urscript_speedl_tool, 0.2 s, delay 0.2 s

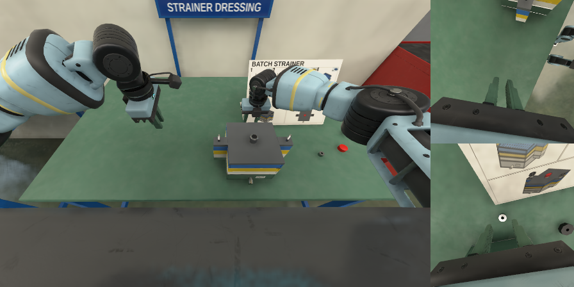R 166 491 481, 0 100 8, 100 0 1, 41. L -175 323 314, 1 99 15, 1 15 -99, 16. Base. Head 0 54. Camera 568, 0 81 58, 100 0 0

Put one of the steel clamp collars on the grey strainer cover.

speedl(in_tool([-0.002, 0.000, 0.024, 0.00, 0.00, 0.00]), a=5) # right
rq_move(160) # right
speedl(in_tool([0.000, 0.000, 0.000, 0.00, 0.00, 0.00]), a=5) # left
rq_move(218) # left
set_base([0.000, 0.000, 0.00])
set_head([0.00, 0.00])
